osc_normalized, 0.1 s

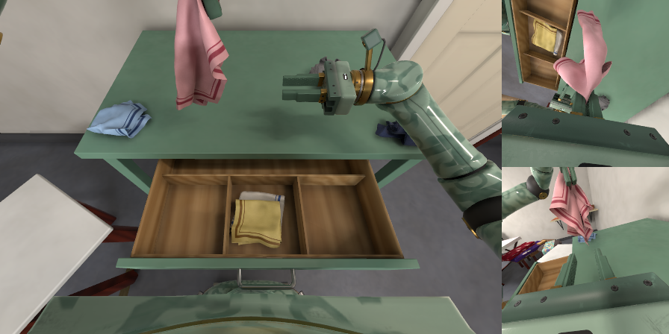R 559 -78 920, 11 99 -9, 99 -11 0, 34. L 571 58 1056, 3 -25 -97, 99 14 0, 3. Base. Head 0 60. Camera 213 0 1186, 50 0 -87, 0 -100 0

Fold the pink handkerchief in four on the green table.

[0.009, 0.043, -0.022, 0.037, 0.000, -0.001, 0.38, 0.000, -0.020, 0.009, 0.000, 0.000, 0.000, 0.90, 0.000, 0.000, 0.000, 0.000, 0.000]
